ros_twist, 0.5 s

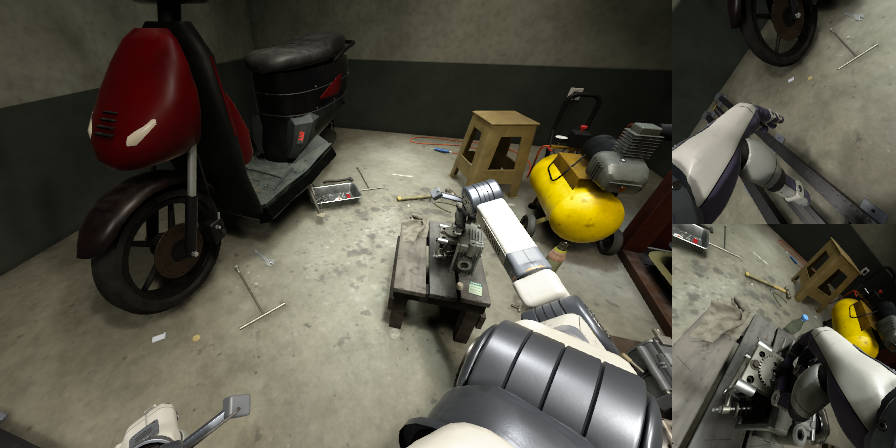R 352 -812 361, 4 -8 -100, 42 -90 9, 5, tips 18 32 107, 18 61 108, 6 43 74, -9 41 66, -21 39 59. L 382 11 347, 0 0 -100, -100 0 0, 96, tips 15 12 123, 21 -106 124, 4 -106 125, -13 -107 122, -28 -104 102. Base. Camera 113 -61 887, 58 -56 -59, -69 -72 0

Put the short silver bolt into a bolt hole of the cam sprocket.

right_twist: {linear: {x: -0.006, y: 0.002, z: 0.009}, angular: {x: 0.00, y: 0.00, z: -0.59}}
right_gripper: {position: 0.005}
right_thumb: {thumb_x: 0.000, thumb_y: 0.000, thumb_z: 0.000}
right_index: {index_x: 0.000, index_y: 0.000, index_z: 0.000}
right_middle: {middle_x: 0.000, middle_y: 0.000, middle_z: 0.000}
right_ring: {ring_x: 0.000, ring_y: 0.000, ring_z: 0.000}
right_little: {little_x: 0.000, little_y: 0.000, little_z: 0.000}
left_twist: {linear: {x: 0.000, y: 0.000, z: 0.000}, angular: {x: 0.00, y: 0.00, z: 0.00}}
left_gripper: {position: 0.096}
left_thumb: {thumb_x: 0.000, thumb_y: 0.000, thumb_z: 0.000}
left_index: {index_x: 0.000, index_y: 0.000, index_z: 0.000}
left_middle: {middle_x: 0.000, middle_y: 0.000, middle_z: 0.000}
left_ring: {ring_x: 0.000, ring_y: 0.000, ring_z: 0.000}
left_little: {little_x: 0.000, little_y: 0.000, little_z: 0.000}
cmd_vel: {linear: {x: 0.000, y: 0.000}, angular: {z: 0.000}}
